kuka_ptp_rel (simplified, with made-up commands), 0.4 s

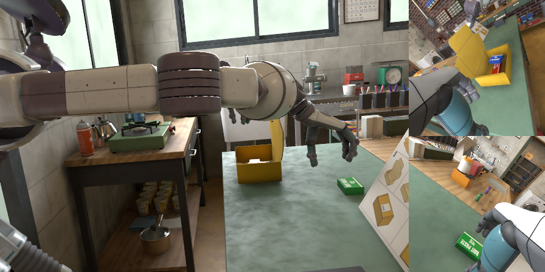R joints 121 35 -102 83 54 -58 70, 945 -152 929, 9 1 -100, 99 -12 9, 81, tips 21 7 153, 30 109 155, 6 108 155. L joints 96 53 -54 67 108 -80 -63, 832 420 967, 3 -8 -100, -33 94 -9, 60, tips 22 -18 153, 30 -98 155, 6 -98 154. Torso joints 415. Base. Camera 388 -1119 1280, 17 96 -23, 98 -20 -9

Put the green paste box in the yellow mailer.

R: PTP_REL {A1 -0.87, A2 -5.54, A3 0.51, A4 -11.38, A5 2.90, A6 -1.94, A7 -0.69}
R: GRIP(81.0)
L: PTP_REL {A1 -0.19, A2 0.12, A3 -0.02, A4 0.34, A5 -0.02, A6 0.17, A7 0.14}
L: GRIP(59.8)
SET_torso({t1 1.5})
